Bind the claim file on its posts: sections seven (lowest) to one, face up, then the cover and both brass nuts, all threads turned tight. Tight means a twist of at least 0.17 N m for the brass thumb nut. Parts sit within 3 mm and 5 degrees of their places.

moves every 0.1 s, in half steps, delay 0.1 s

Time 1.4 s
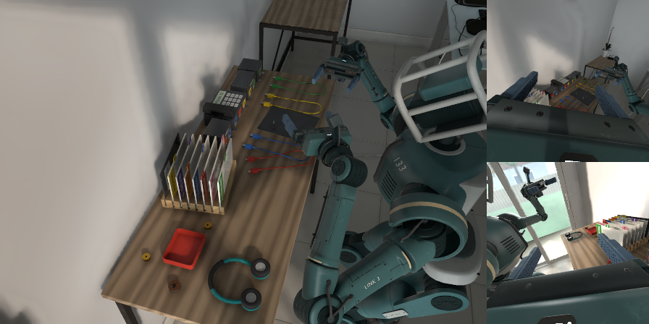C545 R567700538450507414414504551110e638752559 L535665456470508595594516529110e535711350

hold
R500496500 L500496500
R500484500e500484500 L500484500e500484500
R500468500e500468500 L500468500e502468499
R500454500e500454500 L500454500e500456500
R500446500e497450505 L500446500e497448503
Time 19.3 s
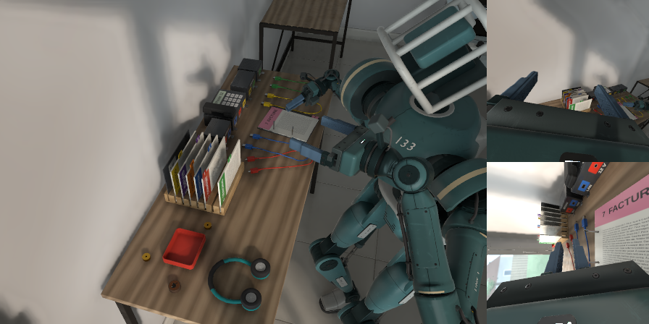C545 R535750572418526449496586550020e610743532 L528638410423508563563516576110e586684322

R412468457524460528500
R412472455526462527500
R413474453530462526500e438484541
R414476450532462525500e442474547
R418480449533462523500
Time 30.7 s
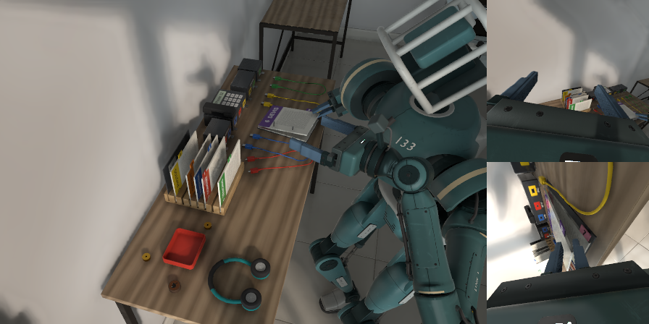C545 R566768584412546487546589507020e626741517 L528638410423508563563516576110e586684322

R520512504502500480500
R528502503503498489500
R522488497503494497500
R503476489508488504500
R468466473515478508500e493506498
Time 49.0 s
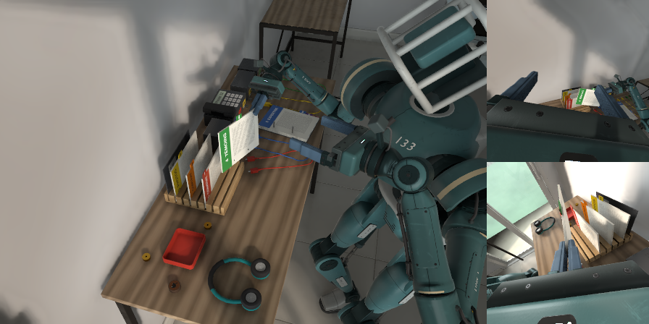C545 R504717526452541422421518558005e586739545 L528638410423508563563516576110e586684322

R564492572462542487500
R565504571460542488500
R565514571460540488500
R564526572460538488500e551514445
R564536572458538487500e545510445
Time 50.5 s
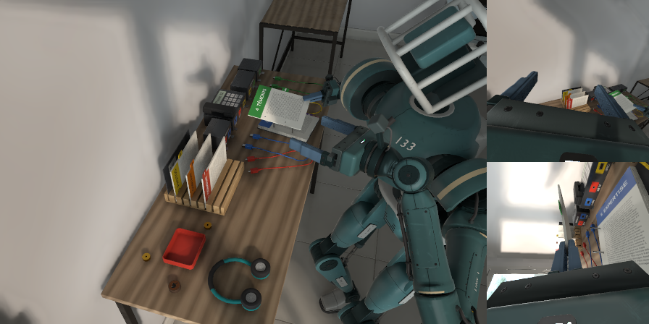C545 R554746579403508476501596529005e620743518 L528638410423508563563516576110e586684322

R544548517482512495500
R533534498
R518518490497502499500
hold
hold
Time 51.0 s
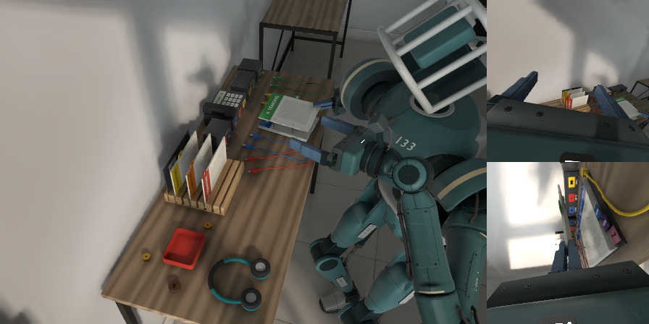C545 R565757583401510486507599515005e623742516 L528638410423508563563516576110e586684322

hold
R499504503501500502500
R497510505501500504500
R497514505
R499512503
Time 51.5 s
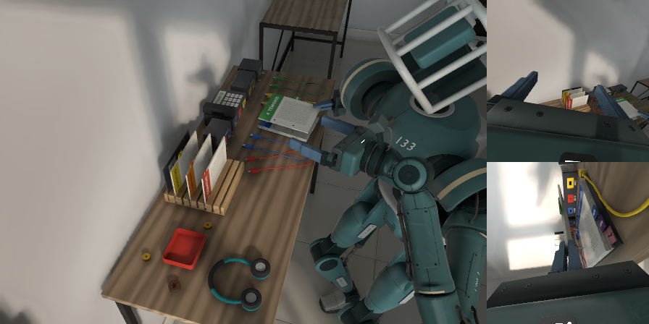C545 R565759584401509486507599515005e623742517 L528638410423508563563516576110e586684322

R500512500
R500512500502500499500
R500508500
hold
hold
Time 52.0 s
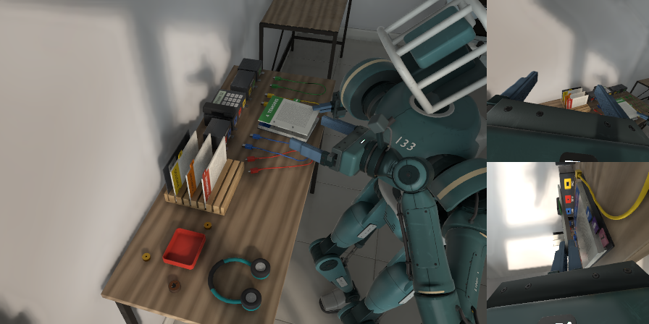C545 R564762584401509486507599516005e622743518 L528638410423508563563516576110e586684322

R500500500500500500515
hold
hold
hold
hold
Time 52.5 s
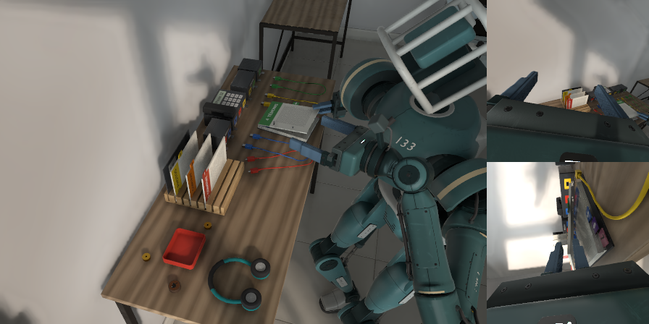C545 R565762584401509486507599516020e622743518 L528638410423508563563516576110e586684322

hold
R500502500498500494500e497500499
R500504500496500487500e503498497
R503508501493502477500
R505512503490504470500
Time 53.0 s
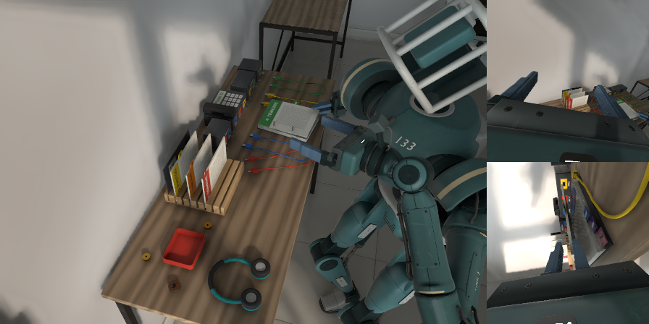C545 R564762584402515486513598514020e622743517 L528638410423508563563516576110e586684322

R505514503491504465500
R505516503493504465500
R507516502495502466500
R509514501500502466500
R511514501503500470500
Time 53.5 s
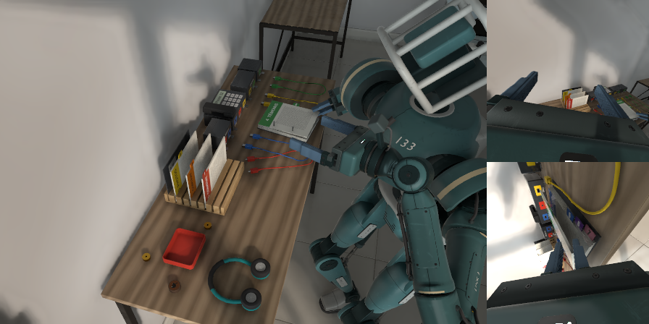C545 R566766584411543487542590507020e628739518 L528638410423508563563516576110e586684322

R513512502504500473500
R527506504503500482500e513490502
R535496505502498493500
R512488498506490504500
R473480490512480511500
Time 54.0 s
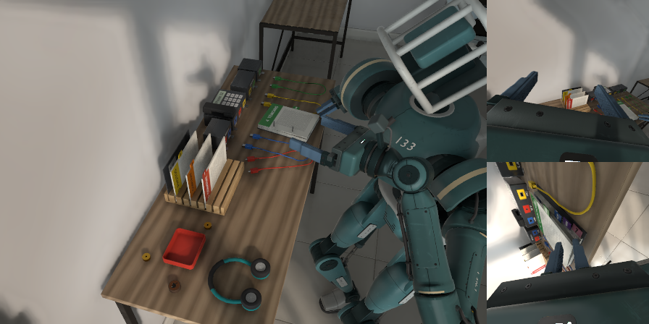C545 R572767585419557487556582509020e633735519 L528638410423508563563516576110e586684322

R434472478518470515500
R410468469523462520500
R396466465526456523500e454522528
R394466465527454525500e446522535
R394464465527454525500e444516540
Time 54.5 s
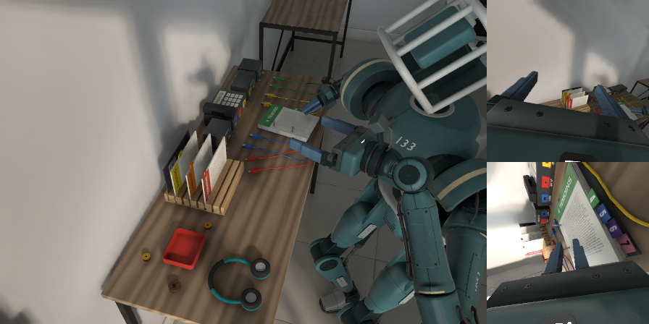C545 R552760578417547471534585540020e627738524 L529638410423508563563516576110e586684322

R396464465527456525500e443512544
R395466463527456525500e437508546
R396468465527456525500e430504550
R396468465527454525500e424500552
R397468462527454525500e420496551
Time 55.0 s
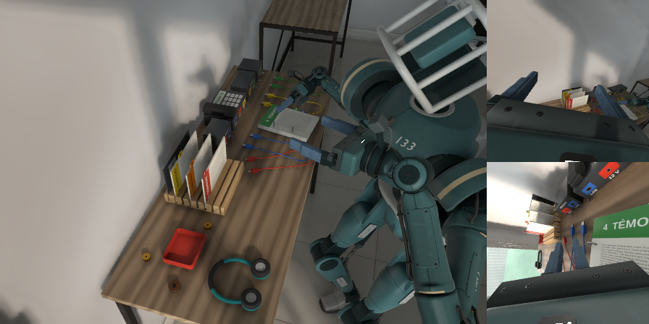C545 R524751569424539449494575566020e611741535 L528638410423508563563516576110e586684322

R399470462527456525500e419490548
R400472459529456524500e414484545
R403476456528456522500e411480542
R403478454528456522500e407474537
R404480451528456522500
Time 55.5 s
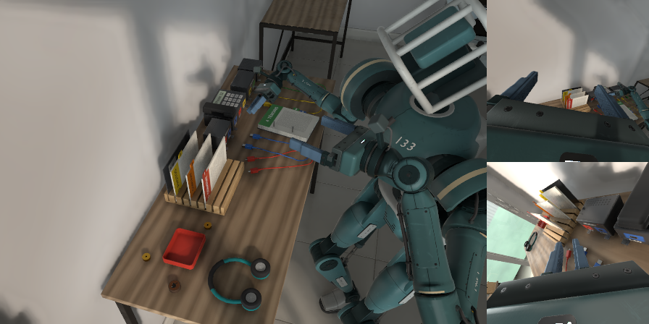C545 R498744558441540430451552571020e589738548 L528638410423508563563516576110e586684322

R403482448529456524500
R404484445529456524500
R406486445529456524500e393454508
R406488445528456522500e389448496
R409488446526458523500e388444486
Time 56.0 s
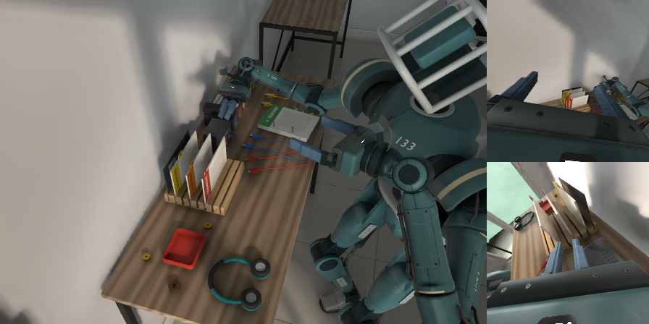C545 R474740545462549421418521553020e563727554 L528638410423508563563516576110e586684322

R417488452524464522500e398446477
R429488456520470517500
R446486463514480510500
R463484472
R480488483503498501500
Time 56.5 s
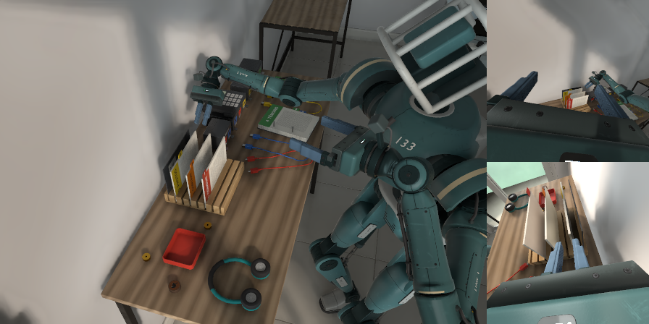C545 R455737534476558422405501530020e539713549 L528638410423508563563516576110e586684322

R491494492
R497498497
hold
hold
hold
R497508490498500501495
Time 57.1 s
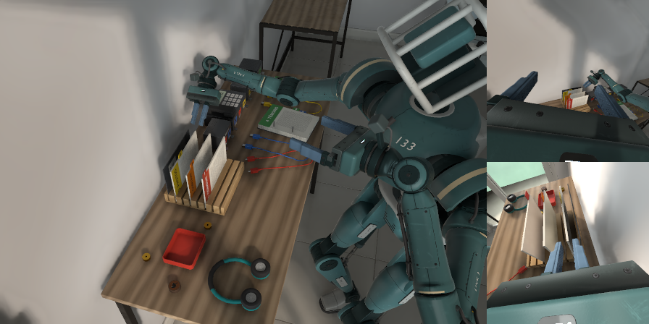C545 R454735532476559422405501530020e536712547 L528638410423508563563516576110e586684322

R493518479
R489528466
R489530459500502500500
R490528463
R493522471
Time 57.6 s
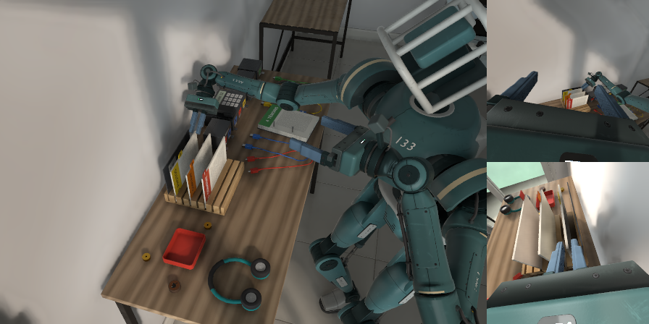C545 R452741525476558422405501530015e536715544 L528638410423508563563516576110e586684322

R495512485
hold
R500500500
hold
R500500500500500500485
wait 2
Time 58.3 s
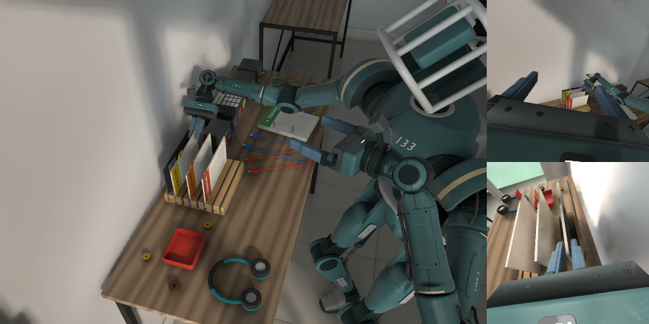C545 R451743522476558422405501531010e536717542 L528638410423508563563516576110e586684322

hold
hold
hold
R500480500
R500458500
R499428496
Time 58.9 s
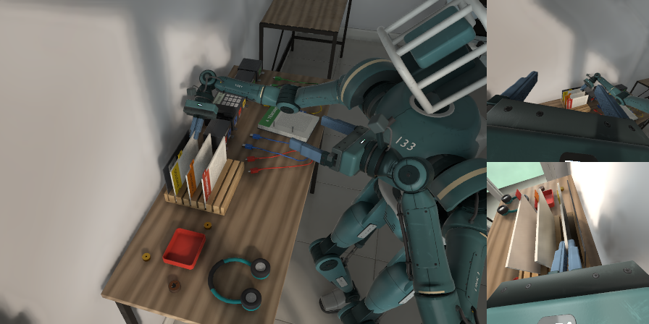C545 R451742522476558422405501530005e536716543 L528638410423508563563516576110e586684322

R498408492498500501500e489480504
R496392487e481474500
R496386482e479468499
R500384481496502501500e479468501
R506388485494506502500e488476502
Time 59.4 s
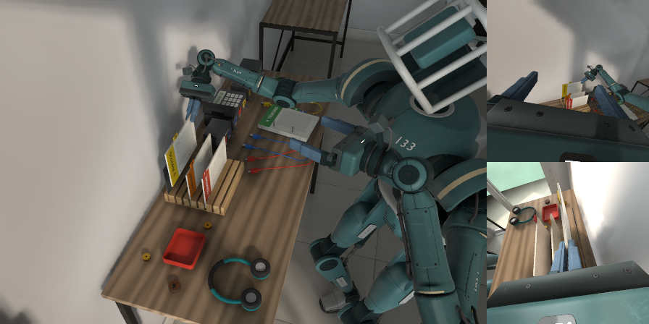C545 R450719519476558422405501531005e532710544 L528638410423508563563516576110e586684322

R527404499487518504500e518510515
R549424515477530507500e553546527
R569454532471538507500e582576526
R581474543466542507500e594590511
R590490548464544506500e600596490
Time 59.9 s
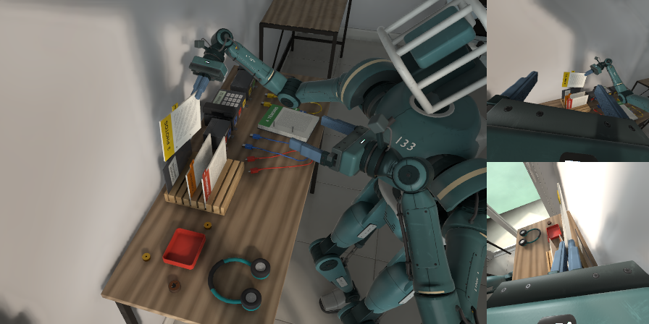C545 R459697521458546422413502549005e540716548 L528638410423508563563516576110e586684322

R593498552463544504500e596592471
R594508555462542500500e591584456
R594518555463540497500e585574445
R592528556463536495500e583564439
R592534556463534495500e578554436
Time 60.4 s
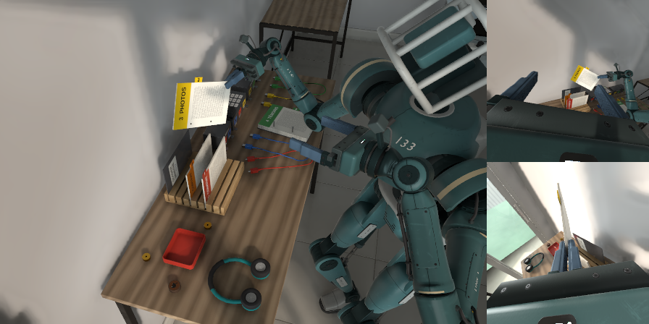C545 R482696534428522434437521575005e564739540 L528638410423508563563516576110e586684322

R590542557462530493500e574544436
R587546554461528492500e567534436
R585552552461526490500e565526441
R585558552463522489500e560520445
R585562552463520489500e556514452
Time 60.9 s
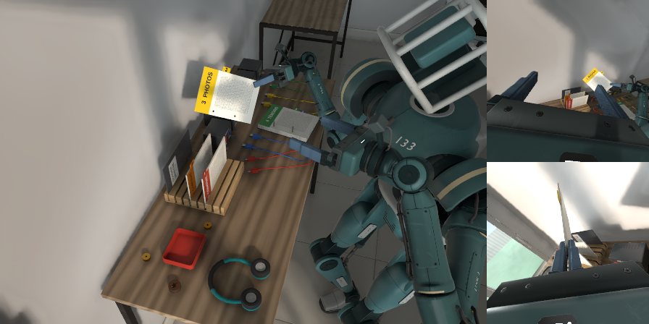C545 R506706549413508452462550578005e583749525 L528638410423508563563516576110e586684322

R582566551463518489500e553508457
R580568552462518487500e551504464
R579568550462516487500e548500472
R579568550463516489500e543498477
R579568550465516488500e543496484
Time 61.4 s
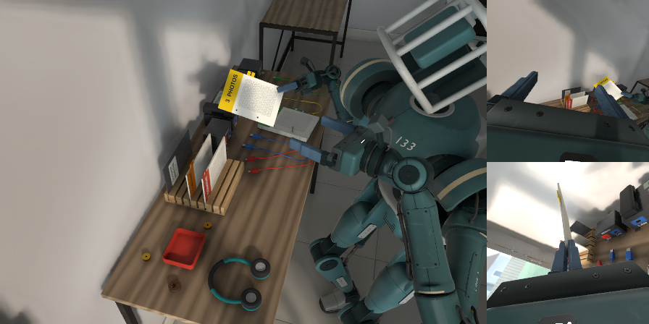C545 R527723562406504465481576562005e597751515 L528638410423508563563516576110e586684322

R579568550465516488500e541492491
R581566549464518487500e541490495
R581566549464518487500e538490500
R581568549465516488500e536490507
R576568547467514490500e532488513
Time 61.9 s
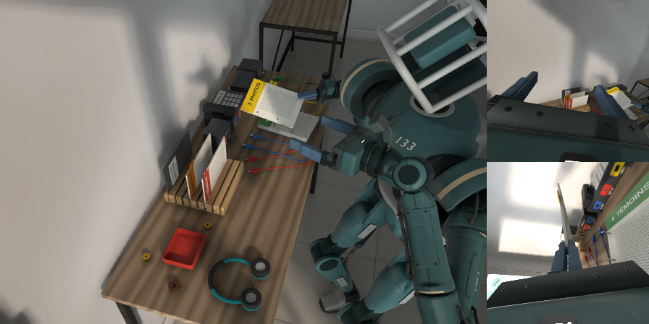C545 R549740575403506479498594535005e608749513 L528638410423508563563516576110e586684322

R569566543472514490500
R549558528483510493500
R528546514493504498500
R512526504e513494506
hold
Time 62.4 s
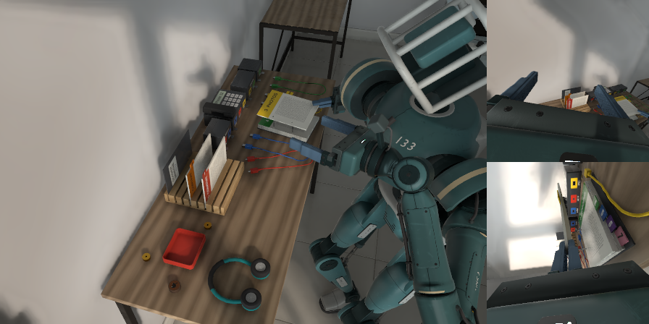C545 R564756583401509486507599515005e614746516 L529638410423508563563516576110e586684322

hold
hold
R499506498
R501512496498498501500
R501514496
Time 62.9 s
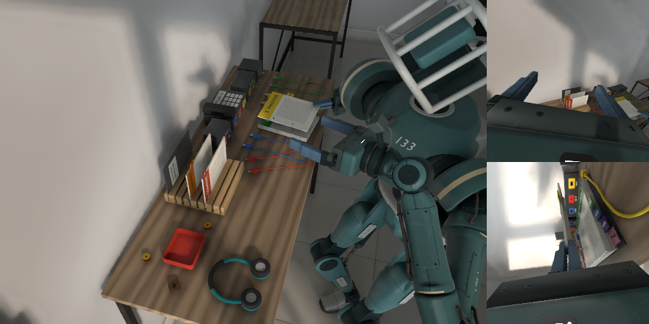C545 R564758584401509486507598516005e616746516 L528638410423508563563516576110e586684322

R499512498
R499512498
R500512500
hold
hold
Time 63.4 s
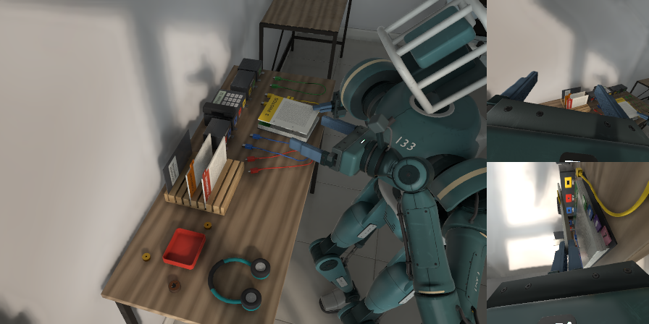C545 R565761583401509486507599515005e615746517 L528638410423508563563516576110e586684322

hold
R499500498
hold
hold
R497500499500500500515
hold
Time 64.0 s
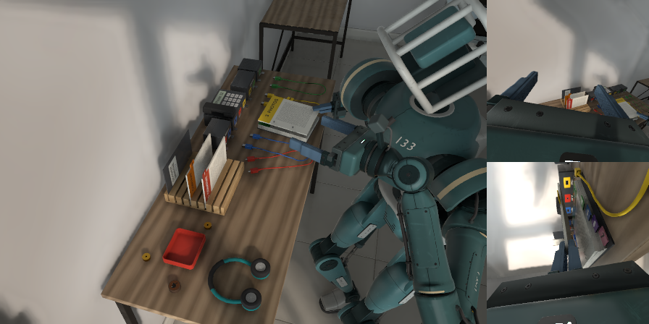C545 R565762583401509486507599515005e615746516 L528638410423508563563516576110e586684322

R500500500
hold
hold
hold
R501502502498500494500
R501504502496502487500
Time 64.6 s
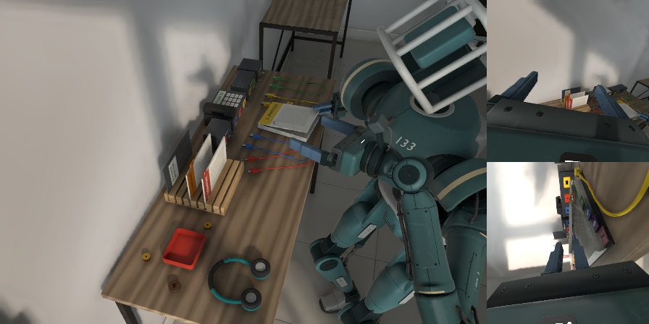C545 R564762583402510486507599515020e615746516 L528638410423508563563516576110e586684322

R503506501494502477500
R504510501493502471500
R505512503491504467500
R505512503493504466500e517492501
R507512502495502466500e515492501
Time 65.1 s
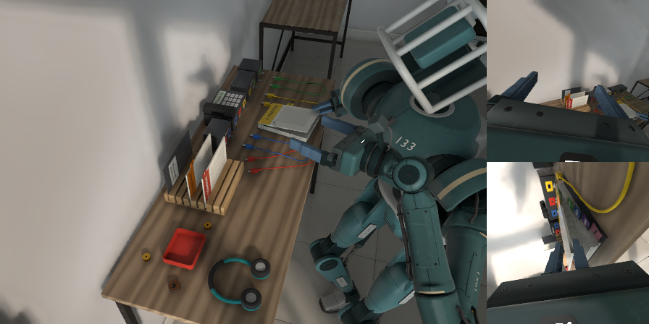C545 R565764583406532487531595508020e620744516 L528638410423508563563516576110e586684322

R509512501500500466500
R511512501503500470500
R513510502504500473500
R525504505503500482500
R535496505
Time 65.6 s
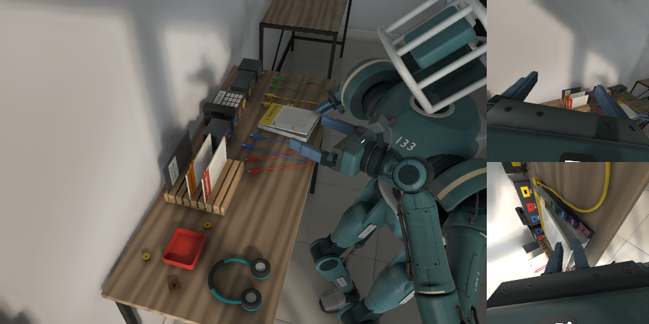C545 R568767584418556487555583508020e625741517 L528638410423508563563516576110e586684322

R520484496505492503500
R488474483511484507500
R449474466517470513500
R422478454523462520500e469518502
R407480448526456523500e457522504
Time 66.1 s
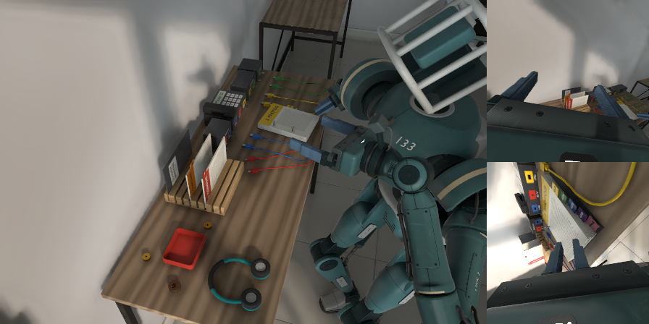C545 R565762580418553480548584524020e627740517 L528638410423508563563516576110e586684322

R404480445526454523500e456520508
R406480445526454523500e458516514
R406480445526454523500e457516516
R406480445526456523500e454514521
R407480446526456523500e449512525
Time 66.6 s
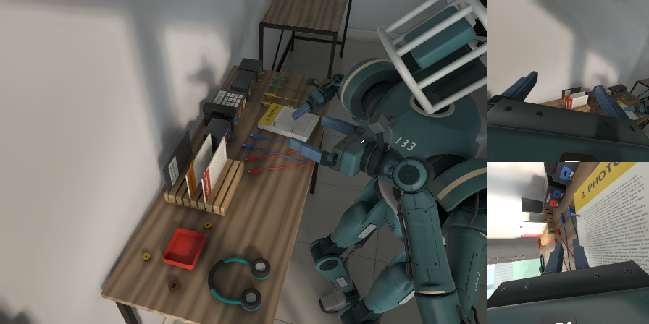C545 R541757565420543458514581557020e615745520 L528638410423508563563516576110e586684322

R407478448526456523500e459502536
R409478448526454523500e466494549
R412478449526454523500
R410476452526456523500
R410474452527456525500
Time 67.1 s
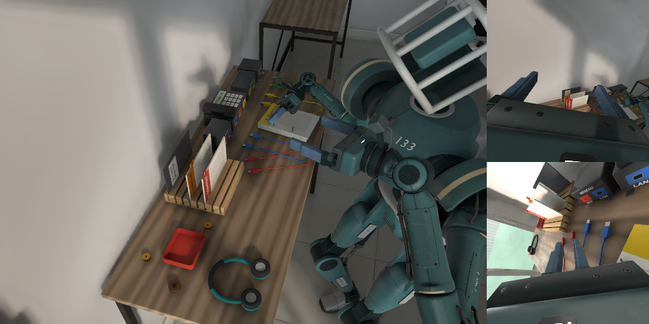C545 R517752552433541438471563572020e604745530 L529638410423508563563516576110e586685322

R411474453527456525500
R414472455526456523500e414484539
R412470457526456523500e407478537
R412470457526456523500e405470537
R413470459527456525500e404462536
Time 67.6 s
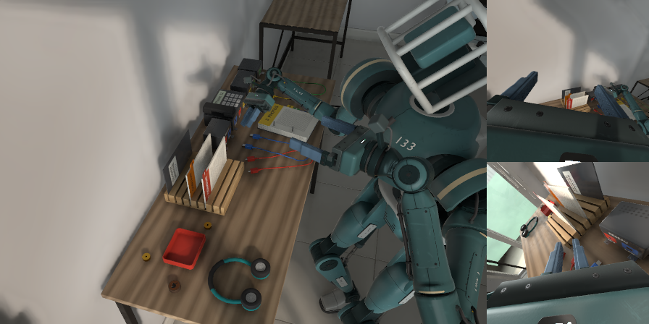C545 R494745540453545424432536564020e583742541 L528638410423508563563516576110e586684322

R414470461527458525500e402456528
R416470462526458523500e401450520
R426474465523462520500
R438478472518468517500
R454484481513480513500
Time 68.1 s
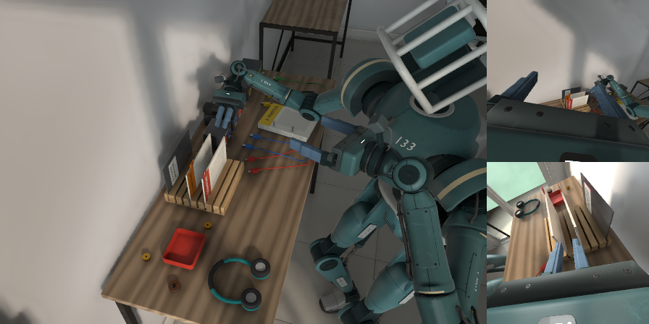C545 R473737530472555421408508538020e557730548 L528638410423508563563516576110e586684322

R469490489509488508500
R484496495504494505500
R492496496
R497498499500500500500
hold
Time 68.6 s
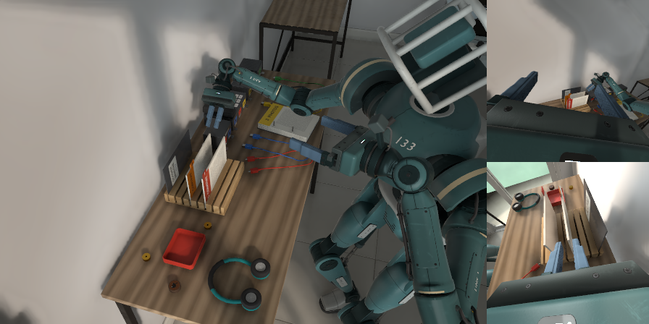C545 R467735528476558422405501530020e549724548 L528638410423508563563516576110e586684322

hold
hold
R496508489500500500495
R493516477
R489526466
R487530460
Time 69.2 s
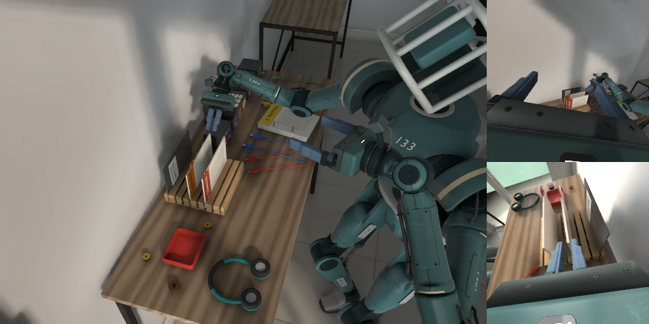C545 R466737525476558422405501530015e548725547 L528638410423508563563516576110e586684322

R488528462
R491520471
R495512485
hold
hold
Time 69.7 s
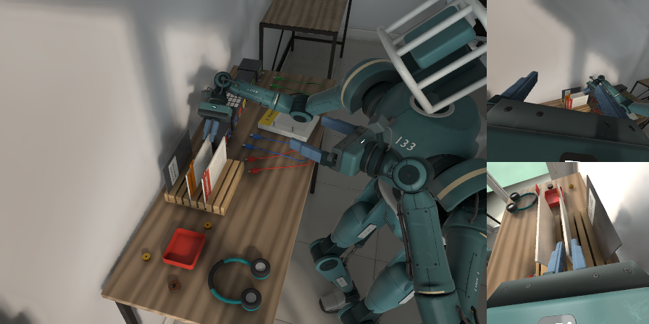C545 R464743518476558422405501530015e548728543 L528638410423508563563516576110e586684322

hold
R500500500500500500485
hold
hold
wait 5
R500482500e495498497
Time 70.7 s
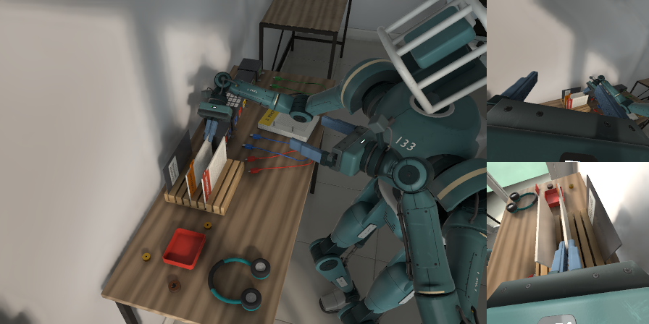C545 R464743518476558422405501530005e548728543 L528638410423508563563516576110e586684322

R502460499e491494499
R503432503498502501500
R506420513492506501500
R518430541480518496500
R531450570468528492500e545504534
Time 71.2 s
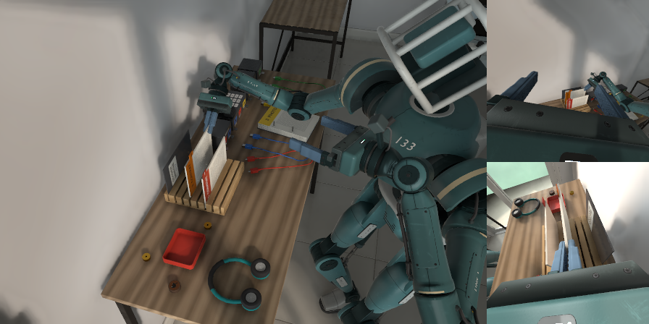C545 R464731519475557422405502532005e547725545 L528638410423508563563516576110e586684322

R540458590460534488500e558510536
R540456596460536488500e554512524
R540458596460538488500
R540460596458538488500
R544464597458538488500
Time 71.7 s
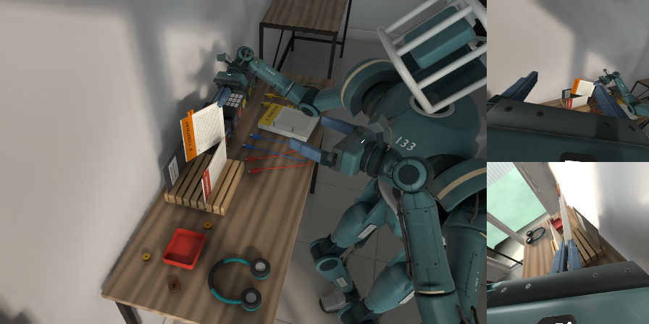C545 R473719541455534418420524555005e559728551 L528638410423508563563516576110e586684322

R550470595458538488500
R559480590460538486500
R568494585460536486500e549528484
R576506576460536486500e551534475
R581518568460534486500
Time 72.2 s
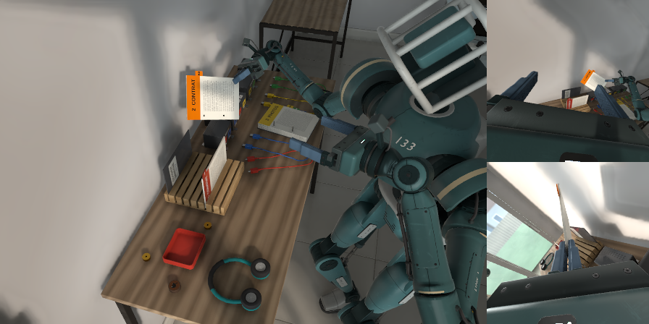C545 R488712565430513429445554564005e572733551 L528638410423508563563516576110e586684322

R589530559464532487500
R593538552467530488500
R593544541468528487500
R593550535470526487500e557524456
R593554528473522488500e553520455
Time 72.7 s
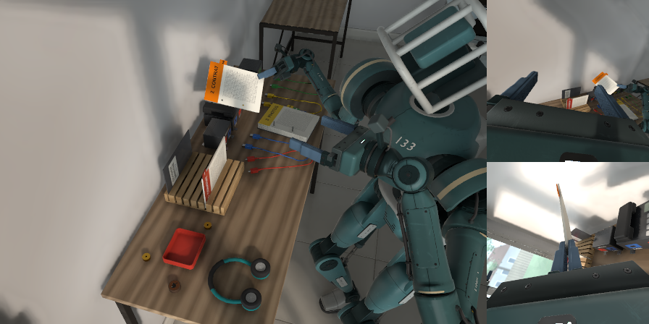C545 R511720580414503450471579555005e588741542 L528638410423508563563516576110e586685322

R592558523473520490500e553516457
R591560521475520489500e554512459
R592560518475520489500e552508460
R594560518475520489500e549504465
R592560518477520489500e546502468
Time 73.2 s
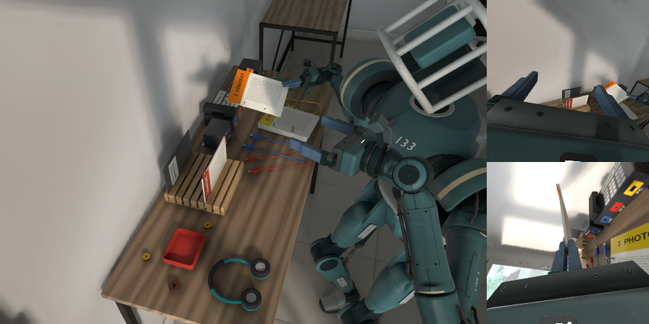C545 R535735586406504467490592539005e602745532 L528638410423508563563516576110e586684322

R593560520477520489500e544498473
R592560516478518490500e541496476
R584560500479516492500
R569558479483514493500
R543544465490510495500
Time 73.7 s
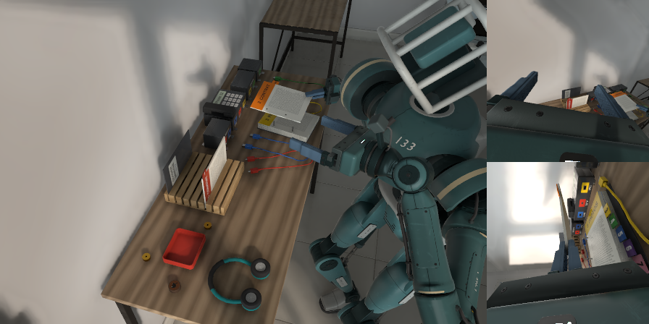C545 R559751590402508482504598520005e614745524 L528638410423508563563516576110e586685322

R517526463
R502510474
hold
R499500498
hold
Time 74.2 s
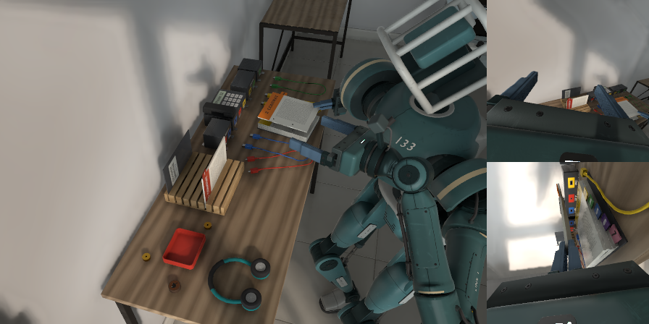C545 R565757583401510487508599515005e617746515 L528638410423508563563516576110e586684322

R500500500
R501506502499500503500
R503512503
R501516502
R501514502
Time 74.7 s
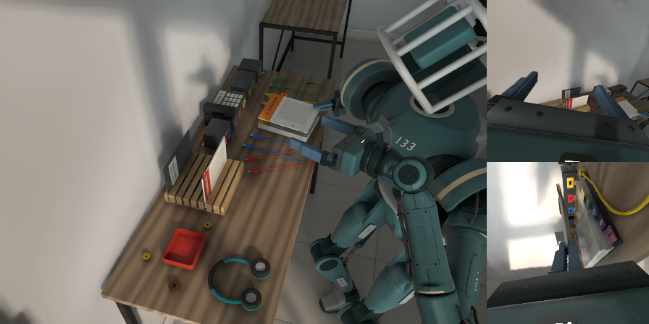C545 R565759583401509486507599515005e617746516 L528638410423508563563516576110e586684322

R500514500
R500512500
R500510500
hold
hold
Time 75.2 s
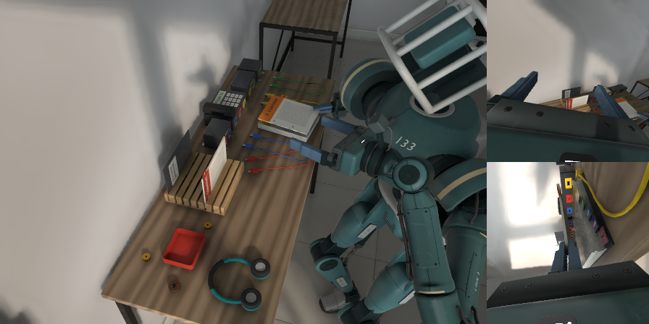C545 R565761583401507486505599514005e616746517 L529638410423508563563516576110e586684322

hold
R499494498
R499484498e499500496
R500478500e499500498
R500478500
R500486500
